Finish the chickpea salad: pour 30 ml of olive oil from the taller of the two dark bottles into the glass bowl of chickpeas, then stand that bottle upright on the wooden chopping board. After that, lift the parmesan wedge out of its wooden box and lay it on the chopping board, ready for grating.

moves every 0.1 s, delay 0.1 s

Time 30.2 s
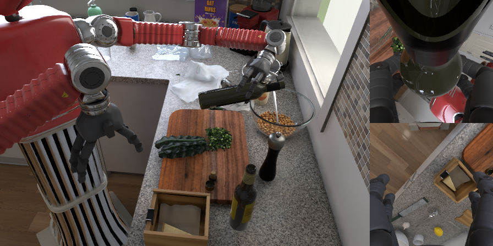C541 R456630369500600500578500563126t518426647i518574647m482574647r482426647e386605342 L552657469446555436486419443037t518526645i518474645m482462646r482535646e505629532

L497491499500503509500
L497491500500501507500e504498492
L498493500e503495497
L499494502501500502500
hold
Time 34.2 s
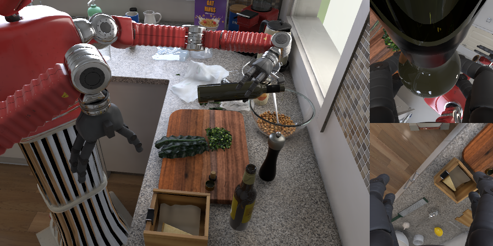C541 R456630369500600500578500563126t518426647i518574647m482574647r482426647e386605342 L551654468438549439493419442036t518525645i518473645m482461647r482534646e508629526

hold
hold
hold
hold
hold
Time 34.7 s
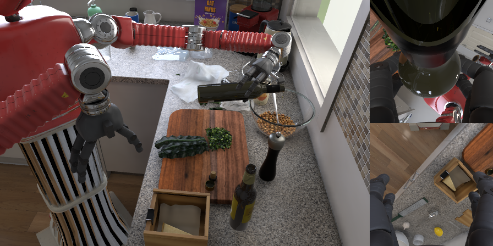C541 R456630369500600500578500563126t518426647i518574647m482574647r482426647e386605342 L551654468438549439493419442036t518525645i518473645m482461647r482534646e508629526

hold
hold
hold
hold
hold
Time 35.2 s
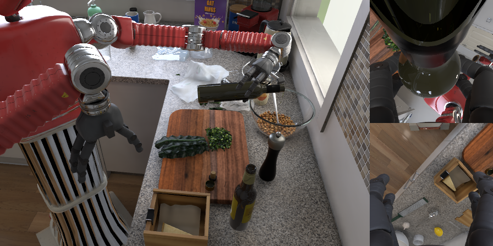C541 R456630369500600500578500563126t518426647i518574647m482574647r482426647e386605342 L551654468438549439493419442036t518525645i518473645m482461647r482534646e508629526

hold
hold
hold
hold
hold
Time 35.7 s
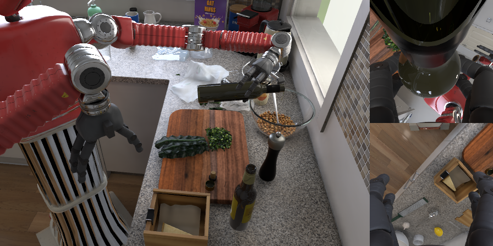C541 R456630369500600500578500563126t518426647i518574647m482574647r482426647e386605342 L551654468438549439493419442036t518525645i518473645m482461647r482534646e508629526

hold
hold
hold
hold
hold
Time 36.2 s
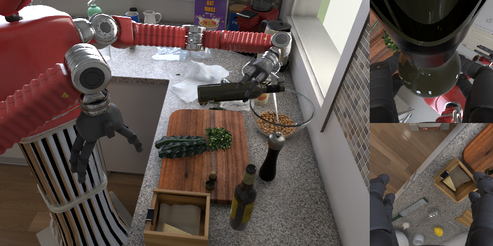C541 R456630369500600500578500563126t518426647i518574647m482574647r482426647e386605342 L551654468438549439493419442036t518525645i518473645m482461647r482534646e508629526

hold
hold
hold
hold
hold
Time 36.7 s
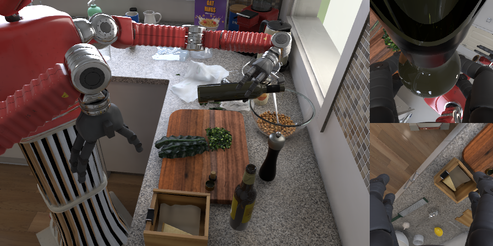C541 R456630369500600500578500563126t518426647i518574647m482574647r482426647e386605342 L551654468438549439493419442036t518525645i518473645m482461647r482534646e508629526

hold
hold
hold
hold
hold
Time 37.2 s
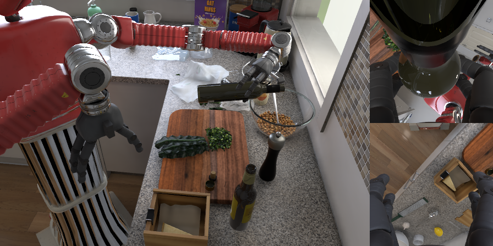C541 R456630369500600500578500563126t518426647i518574647m482574647r482426647e386605342 L551654468438549439493419442036t518525645i518473645m482461647r482534646e508629526

hold
hold
hold
hold
hold
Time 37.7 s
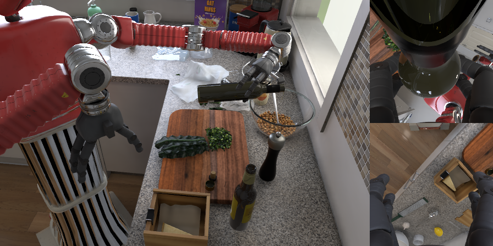C541 R456630369500600500578500563126t518426647i518574647m482574647r482426647e386605342 L551654468438549439493419442036t518525645i518473645m482461647r482534646e508629526

hold
hold
hold
hold
hold
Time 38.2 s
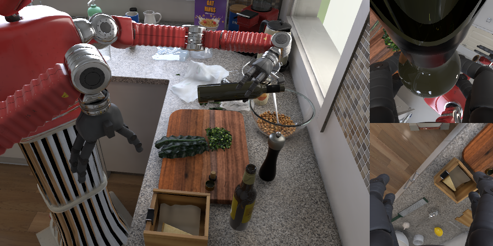C541 R456630369500600500578500563126t518426647i518574647m482574647r482426647e386605342 L551654468438549439493419442036t518525645i518473645m482461647r482534646e508629526

hold
hold
hold
hold
hold
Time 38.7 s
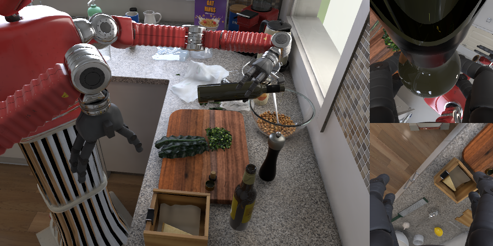C541 R456630369500600500578500563126t518426647i518574647m482574647r482426647e386605342 L551654468438549439493419442036t518525645i518473645m482461647r482534646e508629526

hold
hold
hold
hold
hold
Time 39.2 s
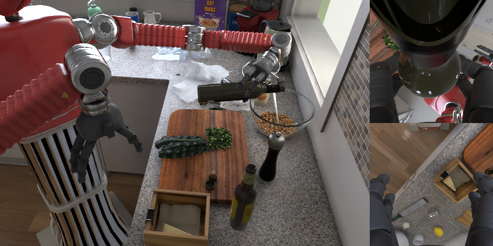C541 R456630369500600500578500563126t518426647i518574647m482574647r482426647e386605342 L551654468438549439493419442036t518525645i518473645m482461647r482534646e508629526

hold
hold
hold
hold
hold
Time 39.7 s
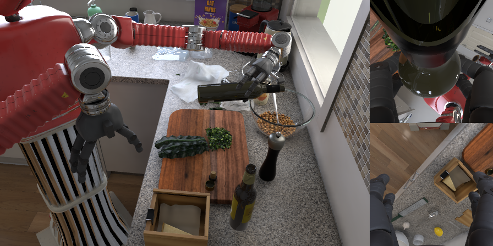C541 R456630369500600500578500563126t518426647i518574647m482574647r482426647e386605342 L551654468438549439493419442036t518525645i518473645m482461647r482534646e508629526

hold
hold
hold
hold
hold
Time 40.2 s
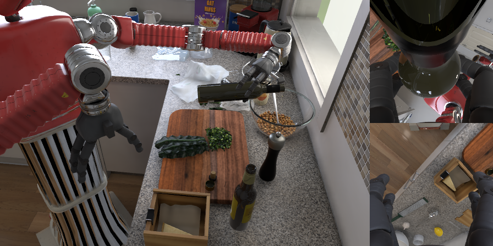C541 R456630369500600500578500563126t518426647i518574647m482574647r482426647e386605342 L551654468438549439493419442036t518525645i518473645m482461647r482534646e508629526

hold
hold
hold
hold
hold
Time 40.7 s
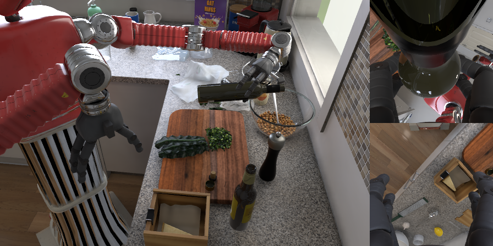C541 R456630369500600500578500563126t518426647i518574647m482574647r482426647e386605342 L551654468438549439493419442036t518525645i518473645m482461647r482534646e508629526

hold
hold
hold
hold
hold
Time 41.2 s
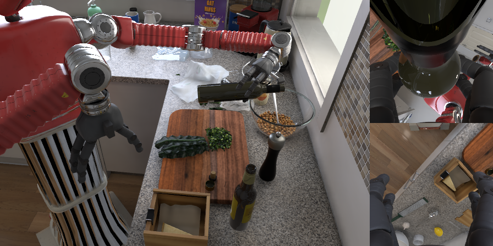C541 R456630369500600500578500563126t518426647i518574647m482574647r482426647e386605342 L551654468438549439493419442036t518525645i518473645m482461647r482534646e508629526

hold
hold
hold
hold
hold
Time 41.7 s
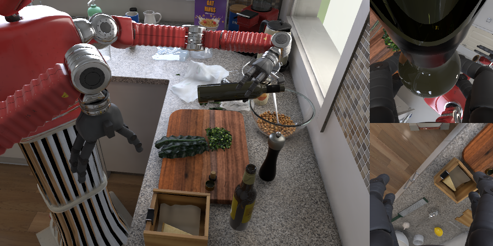C541 R456630369500600500578500563126t518426647i518574647m482574647r482426647e386605342 L551654468438549439493419442036t518525645i518473645m482461647r482534646e508629526

hold
hold
hold
hold
hold
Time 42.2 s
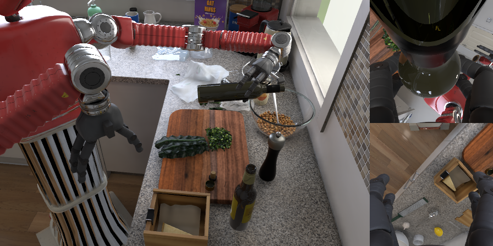C541 R456630369500600500578500563126t518426647i518574647m482574647r482426647e386605342 L551654468438549439493419442036t518525645i518473645m482461647r482534646e508629526

hold
L499497501500500500500
L500498501500500498500e499494504
L501500501500500493500e497490511
L502502501500500488500
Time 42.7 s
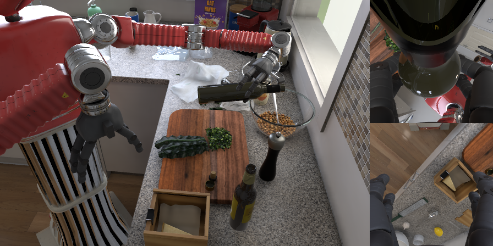C541 R456630369500600500578500563126t518426647i518574647m482574647r482426647e386605342 L552655468440551439490419442036t518525645i518473645m482461647r482534646e508628526

L503504502500500485500
L503503503500500484500
L499500504500500484500e488462528
L494498504500500484500
L489494505500500485500
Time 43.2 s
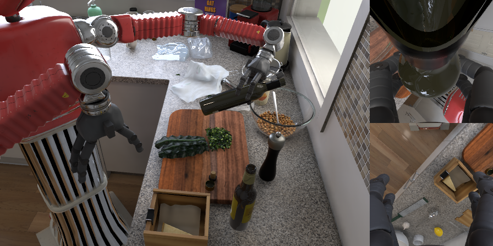C541 R456630369500600500578500563126t518426647i518574647m482574647r482426647e386605342 L553659469457566438467425443036t518525645i518473646m482461647r482534646e505618537

L485493506501500486500
L484491509501499485500
L482491511500499484500
L480491512500499483500
L478491512500500483500
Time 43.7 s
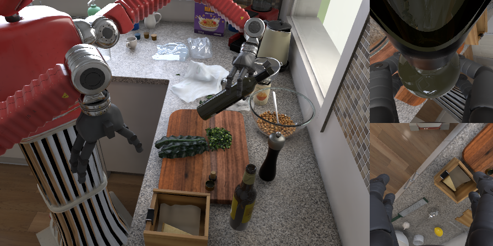C541 R456630369500600500578500563126t518426647i518574647m482574647r482426647e386605342 L547657472478576438447438442036t518525645i518473646m482461647r482534646e495583545

L478490511501500483500
L479491511501500483500
L480491510501500483500
L479492510500500483500t500479492r500463487
L479491510500500483500
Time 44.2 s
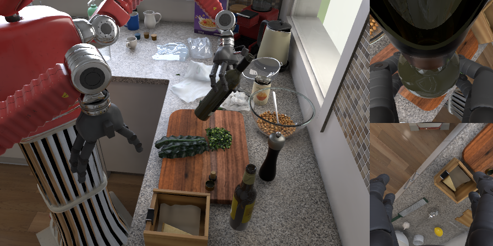C541 R456630369500600500578500563126t518426647i518574647m482574647r482426647e386605342 L537655477505579439430459442035t518525645i518473646m482461647r482534646e478567554

L479492510501500483500
L480492510501500483500
L480493510501500483500
L480493510500500483500
L481495509500500484500
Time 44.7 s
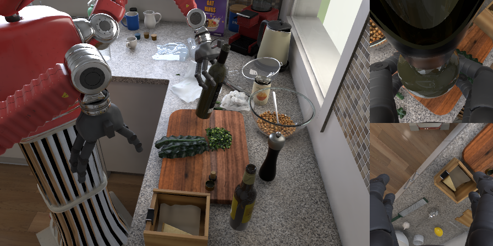C541 R456630369500600500578500563126t518426647i518574647m482574647r482426647e386605342 L528652482531573439420485441035t519524645i518473646m482461647r482534646e460562561

L484497507500500487500
hold
hold
L500497500501500500500
hold
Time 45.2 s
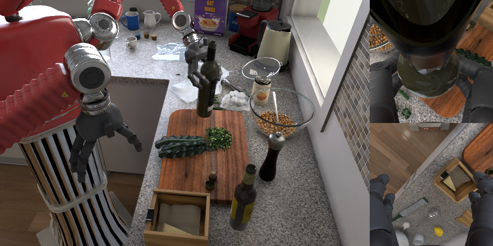C541 R456630369500600500578500563126t518426647i518574647m482574647r482426647e386605342 L523652484541568439419496441035t519524645i518473646m482462647r482534646e450562564

hold
hold
L499497501500500500500
hold
hold
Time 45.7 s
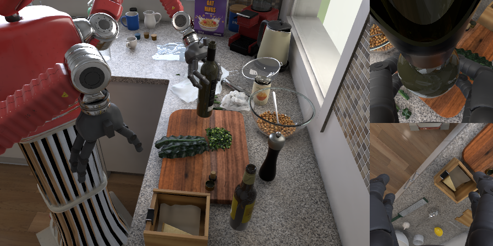C541 R456630369500600500578500563126t518426647i518574647m482574647r482426647e386605342 L523652484542568439419497441035t519524645i518473646m482462647r482534646e451562564

hold
hold
hold
hold
hold
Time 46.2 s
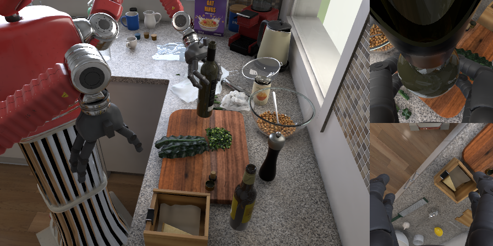C541 R456630369500600500578500563126t518426647i518574647m482574647r482426647e386605342 L523652484542567439419497441035t519524645i518473646m482462647r482534646e451562564

hold
hold
hold
hold
hold
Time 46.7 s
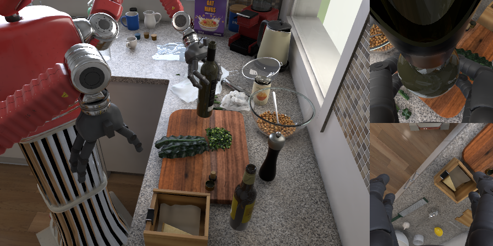C541 R456630369500600500578500563126t518426647i518574647m482574647r482426647e386605342 L523652484542567439419497441035t519524645i518473646m482462647r482534646e451562564

hold
L498499501500500499500
L498502502
L498507502500500498500
L499511503500500497500
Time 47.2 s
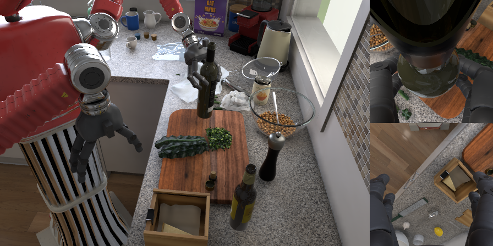C541 R456630369500600500578500563126t518426647i518574647m482574647r482426647e386605342 L523653484542567439419498441035t519524645i518473646m482462647r482534646e451563565

L499511502
L499508501500500499500
L498504501
L498501501
hold
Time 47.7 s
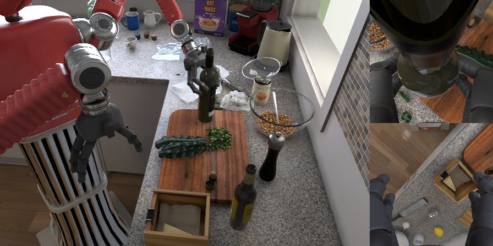C541 R456630369500600500578500563126t518426647i518574647m482574647r482426647e386605342 L523659484544565439419500441035t519524645i518473646m482462647r482534646e454567566

hold
L499499501
hold
hold
hold
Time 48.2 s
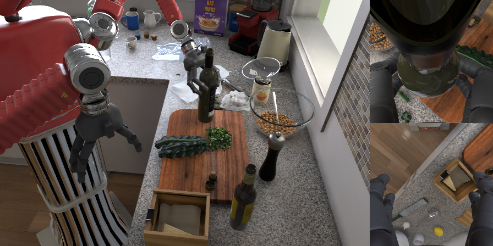C541 R455630369500600500578500563126t518426647i518574647m482574647r482426647e386605342 L523659484544565439419500441035t519524645i518473646m482462647r482534646e454567566

hold
L499499501500500500500
hold
hold
hold
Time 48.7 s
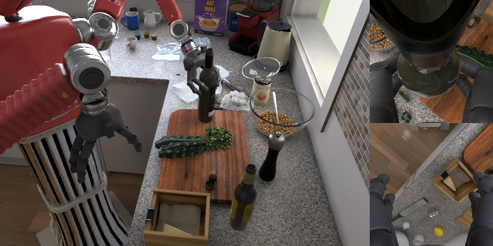C541 R455630369500600500578500563126t518426647i518574647m482574647r482426647e386605342 L523659484545565439419500441035t519524645i518473646m482462647r482534646e454567566

hold
hold
hold
hold
hold
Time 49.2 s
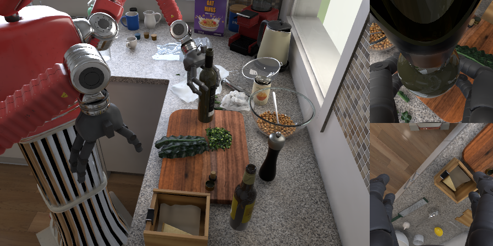C541 R455630369500600500578500563126t518426647i518574647m482574647r482426647e386605342 L523659484545565439419500441035t519524645i518473646m482462647r482534646e454567566

hold
hold
hold
hold
hold
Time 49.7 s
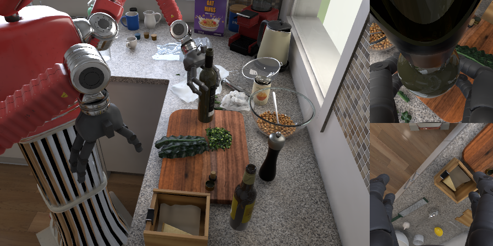C541 R455630369500600500578500563126t518426647i518574647m482574647r482426647e386605342 L523659484545565439419500441035t519524645i518473646m482462647r482534646e454567566

hold
hold
L499497501
hold
hold
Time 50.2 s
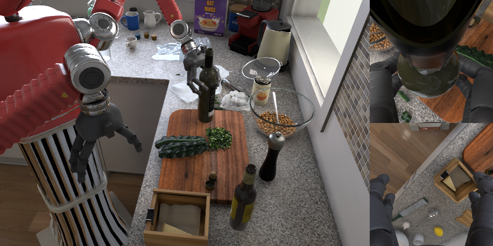C541 R455630369500600500578500563126t518426647i518574647m482574647r482426647e386605342 L523659484545565439419500441035t519524645i518473646m482462647r482534646e454567566

hold
hold
L499497501
hold
hold
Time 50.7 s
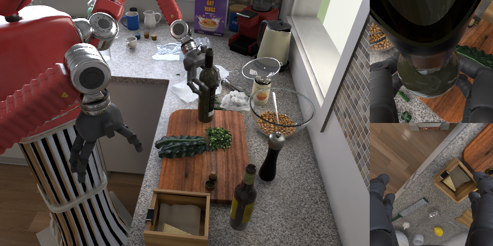C541 R456630369500600500578500563126t518426647i518574647m482574647r482426647e386605342 L523659484545565439419500441035t519524645i518473646m482462647r482534646e454567566

hold
R501500500499499500500t500503500i500498500m500498500r500502500 L499499500t500487496i500523493m500528494r500476494
R504503500499497500500t500506500i500494500m500494500r500506500e499495500 Lt500498500i500504500m500505500r500496500
R510509500498494500500t500509500i500491500m500491500r500509500e502491502 Lt500501500i500500501m500499500r500501500
R516515499496491499500t500510500i500490500m500490500r500510500e504489503 Li500500499
